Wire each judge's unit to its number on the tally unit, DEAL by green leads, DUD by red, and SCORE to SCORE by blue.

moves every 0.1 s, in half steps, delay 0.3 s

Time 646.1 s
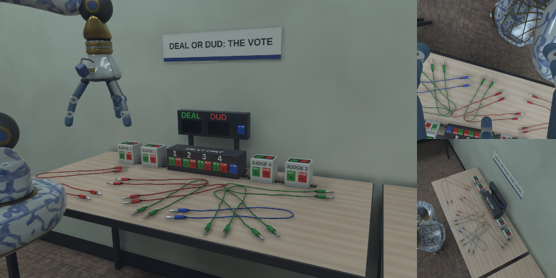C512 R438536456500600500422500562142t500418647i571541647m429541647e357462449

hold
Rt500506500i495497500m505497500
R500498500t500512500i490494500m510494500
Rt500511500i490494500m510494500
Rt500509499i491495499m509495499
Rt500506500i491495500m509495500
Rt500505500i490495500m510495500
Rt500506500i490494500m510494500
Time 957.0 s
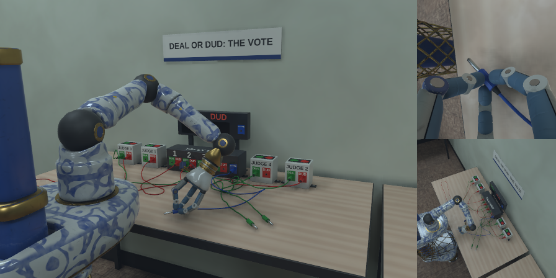C512 R474617509441578479573563526010t500489644i513505644m488505644e447523542

R503474501500494500500i490498495m510498495e488490501
R506446505500486500500t500502499m511498495e476474500
R512430518499466503500e467470501
R519426528496446508500
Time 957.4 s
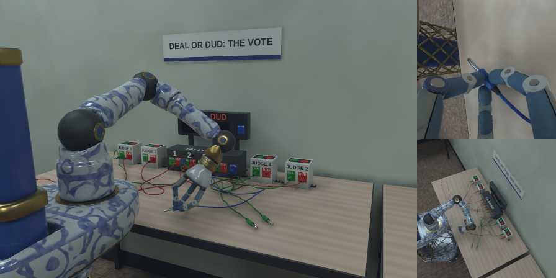C512 R474614509441577478573563527010t500489644i513505644m488505644e446522542

R525428536491436511500i489498495
R527432540487430514500e464498508
R531442544481428515500t500501500e467514513
R533452548476428514500e471524515
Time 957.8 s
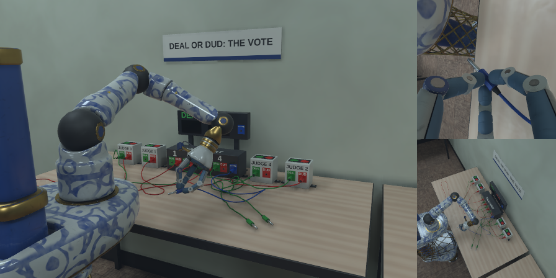C512 R478598514449574456556567548009t500489643i512505644m488505644e438515542

R537464550472428512500i489499495e468534517
R536472553470426509500m512499495e465542519
R537480554467426505500e454544517
R537486554470424502500m512499494e443540515
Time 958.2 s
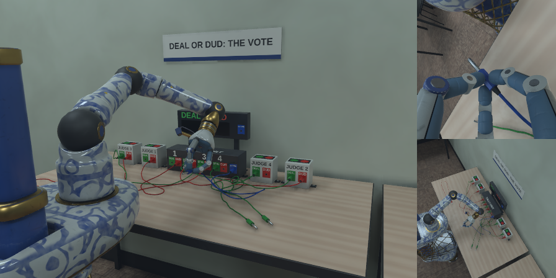C512 R486587523475560424520580557009t500489644i512505644m488505644e431520545

R538492552473424497500m512498494e429532510
R537496550477422494500e419524505
R538498552483420492500e408512498
R538500552491420494500i488499495e407496489
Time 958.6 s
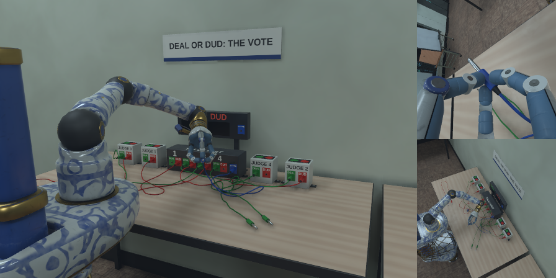C512 R496583534521542412491591541009t500489644i512505644m488506644e419527548

R538500549497420499500e412482481
R540500548502418503500
R542500547506418508500i488498494
R543498545509420516500t500499500
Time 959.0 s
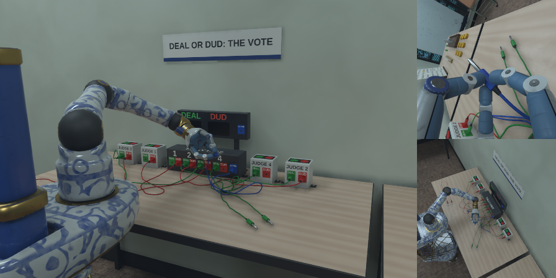C512 R506583545568534435475594523009t500489644i512506644m488506644e401527546

R543498545506422523500m513499494
R543498545504422527500
R545494544500424529500
R548492545499426530500t500503499i492497496m508496496
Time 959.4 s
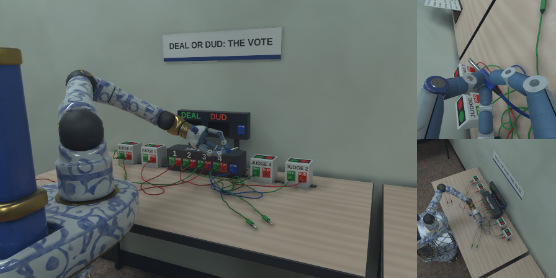C512 R516583557588544484456590507010t500489644i512506644m488506644e394516541

R549488546494424531500
R547484550492424527500i491497496
R539480560492426520500t500502499m509498496
R530476572493428515500
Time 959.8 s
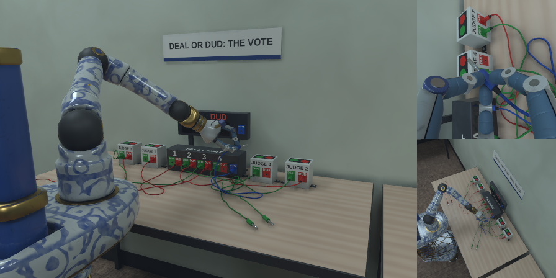C512 R525582569573563527442578476009t500490643i513505644m488505644e415496534

R517478581494430509500
R507488585495434506500m510498495
R496496600496454505500
R491498611499478503500
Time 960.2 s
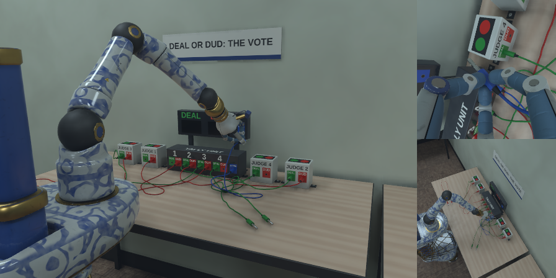C512 R531578582547571552453570446009t500490643i512505644m488505644e440485521

R487500601i490498495
R490500580503498501500
R493500546
R499498516t500501499
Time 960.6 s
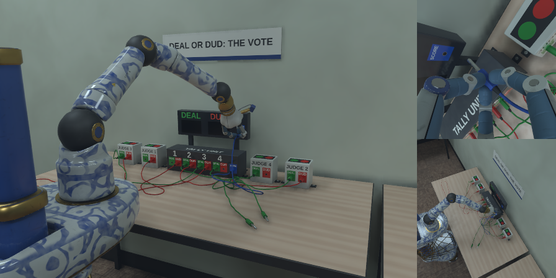C512 R529578606530574560468567433009t500490643i513505644m488505644e448497529

Rm510498495
hold
Ri490499495
hold
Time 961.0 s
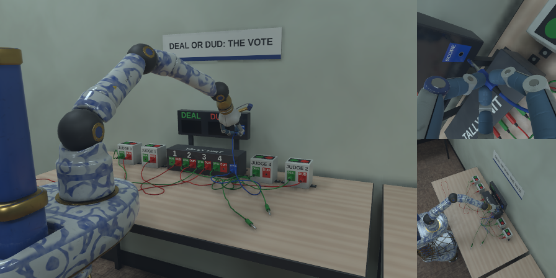C512 R528577612529574561468568434009t500490643i513505644m488505644e448500531

R500500500t500501500
Rm510499495
hold
Ri489499495
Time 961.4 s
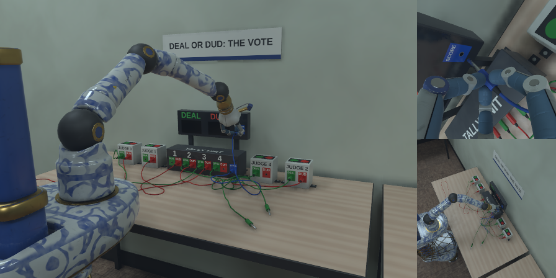C512 R528578612529574561468568434009t500490643i513505644m488505644e448500531

hold
hold
Rm511498495
hold
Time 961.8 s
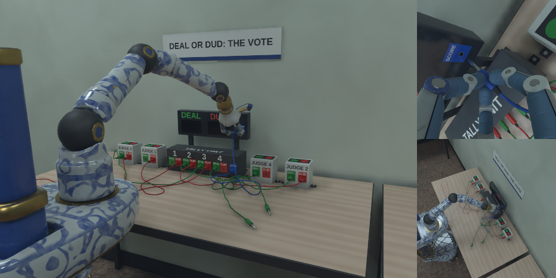C512 R528578613529573561468568434009t500490643i512506644m488506644e448500531

hold
R500498510495502493500
R501498519493504486500
R500500522490502482500
R502498518491500484500
R504498517496500491500
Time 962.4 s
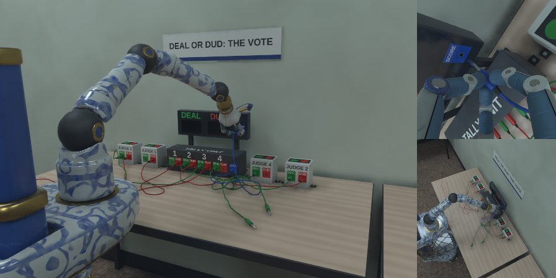C512 R528577614532574559469567433009t500490643i512506644m488506644e445502533

R506498515
R508500512t500499500
R504498509i488499495
R501500504
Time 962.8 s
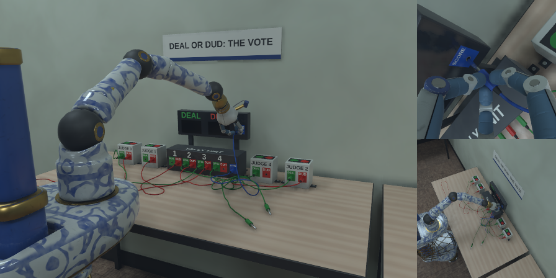C512 R529577617539573556475567430009t500490643i512506644m488506644e443505536

R501500502t500502499i492497496m508496496
hold
hold
R503500501506500513500t500503498i489496494m511495494
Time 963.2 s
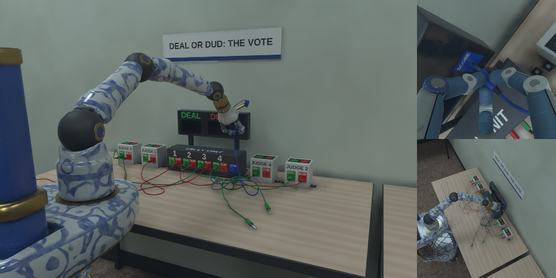C512 R530577619539573556475567430009t500490643i512506644m488506644e444507537

R507500503514500527500t500506497i484493491m515493491
R508500502517500535500t500507497m516493491
R507500503516500530500i484493491m516493491
R503498505503500505500
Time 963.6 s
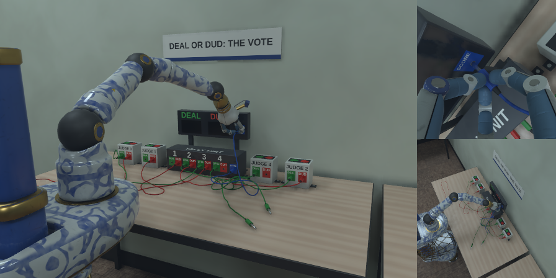C512 R530578619535574558471567432008t500491642i512505644m488505644e448507535

R498498508491500480500t500503498m515494491
R495498511484500470500
R498498511485500471500
R503500508498500494500
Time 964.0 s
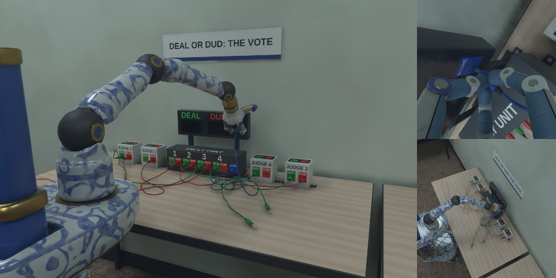C512 R531577620526574562463567436003t500495641i511503643m489504643e450508535

R503500505509500516500
R506500501509500516500
hold
hold
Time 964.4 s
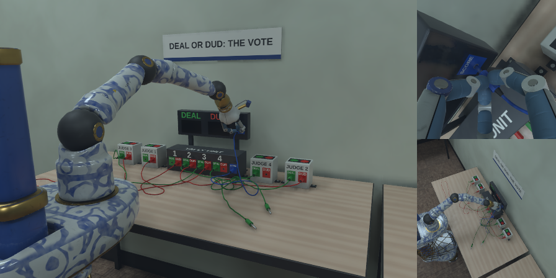C512 R531577621534574558470567432003t500495640i511503643m489504643e449509536

hold
Ri486495492
R500500500t500498501i490498495m510497495
R499500498t500490504i499503500m501503500
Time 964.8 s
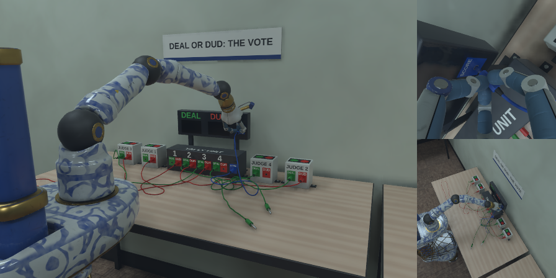C512 R531577621531574560467567434003t500495640i511503643m489504643e450509536

R498500497504498499500t500485506i506507503m494506503
R496502491515498494500t500487505i507508503m493508503
R493506486528498488500i507508504m492507504e509452467
R488508482530500484500m496503502
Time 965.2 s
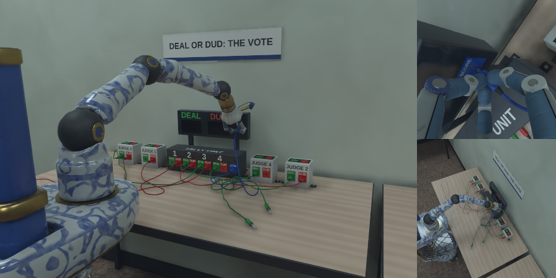C512 R531577621530573561467568435010t500487644i513504644m488505644e450508535

R488510479529500485500i501501500
R489512481529500485500m501499499
R490508482532500483500t500501500i498498499m502499499
R493506483535500481500t500504498i495496498m506496497
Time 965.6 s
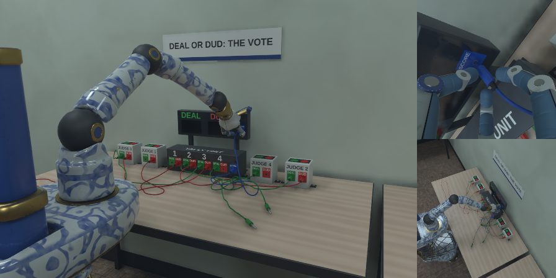C512 R529579617536556575475583450027t500479647i519512647m481511647e451500529

R497504485535500481500t500501500i500500501m501500500
R500502493524500486500t500503499i497498499m503498499
R500498500513500494500t500513494i484491491m515491491
R500498500t500499500i499500500m499500500
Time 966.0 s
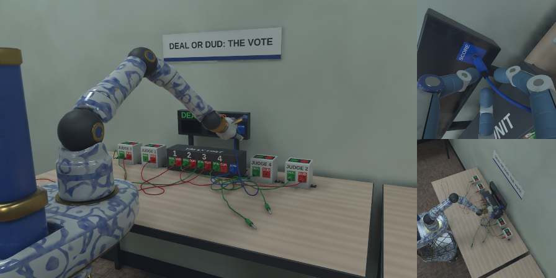C512 R527580614542531585486595472020t500482646i516509646m485509645e447505534

Rt500506497i490495495m509495495
Rt500495504i504503504m495503505
Rt500499503i501501503m498501504
Rt500499503i501501503m498502504
